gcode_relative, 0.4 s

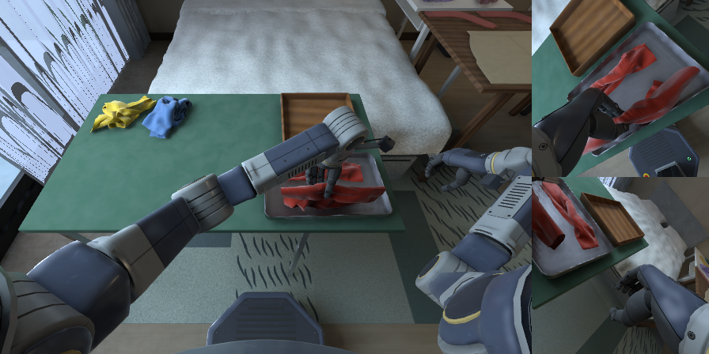R 437 -487 890, 0 0 -100, 91 42 0, 38, tips 14 21 124, 21 73 125, 4 73 125, -13 74 122, -28 76 109. L 401 -167 890, -47 0 -88, -88 1 47, 0, tips 15 -35 126, 23 -51 126, 4 -50 125, -13 -48 122, -28 -49 109. Base. Head 0 57. Camera 72 -3 1451, 56 0 -83, 0 -100 0

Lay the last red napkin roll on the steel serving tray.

T1 G91 G1 X0.0 Y0.0 Z0.0 A0.0 B0.0 C0.0 S38.1
T2 G91 G1 X21.6 Y-0.7 Z-17.6 A0.1 B-2.7 C0.0 S0.0
